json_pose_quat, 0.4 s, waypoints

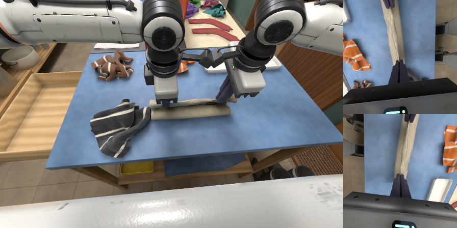R 425 -193 900, 20 0 -98, 98 1 20, 2. L 423 -13 899, 19 0 -98, -98 0 -19, 2. Base. Head -5 56. Camera 141 -6 1252, 56 -5 -83, -9 -100 0
{"right": {"position": [0.425, -0.193, 0.900], "rotation": [0.071, 0.700, 0.707, 0.070], "gripper": 0.002}, "left": {"position": [0.423, -0.013, 0.899], "rotation": [0.070, -0.704, 0.703, -0.069], "gripper": 0.002}, "base": [0.000, 0.000, 0.000], "head": [-0.087, 0.977]}

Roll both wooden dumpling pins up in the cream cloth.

{"right": {"position": [0.389, -0.194, 0.869], "rotation": [0.097, 0.697, 0.703, 0.098], "gripper": 0.001}, "left": {"position": [0.387, -0.013, 0.869], "rotation": [0.098, -0.701, 0.700, -0.095], "gripper": 0.000}}
